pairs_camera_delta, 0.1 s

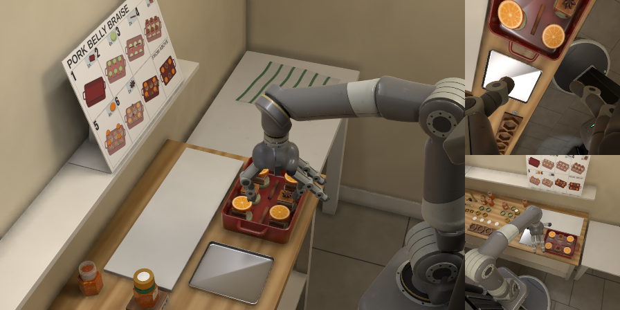R 106 99 1698, 1 76 65, 100 -3 1, 89, tips 0 -57 176, 30 125 157, 0 55 178, -30 125 157. Base. Camera 1376, -1 -76 -65

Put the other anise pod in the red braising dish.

position x=-2 y=+3 z=-7 rotation rx=-0.5 ry=+0.0 rz=-0.1 grip=+1 thumb thumb_x=+0 thumb_y=+0 thumb_z=+0 index index_x=+0 index_y=+0 index_z=+0 middle middle_x=+0 middle_y=+1 middle_z=+0 ring ring_x=+0 ring_y=-1 ring_z=+1 | base forward=+0 left=+0 turn_left=+0.0
